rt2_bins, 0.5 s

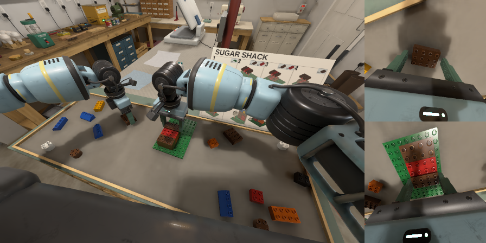R 487 105 58, 0 0 -100, 19 98 0, 63. L 530 332 30, 0 0 -100, -60 -80 0, 84. Base. Head 10 49. Camera 185 14 442, 65 11 -75, 17 -99 0

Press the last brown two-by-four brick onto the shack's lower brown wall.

0 128 129 118 128 128 128 132 128 128 125 128 128 128 61 128 128 128 128 128
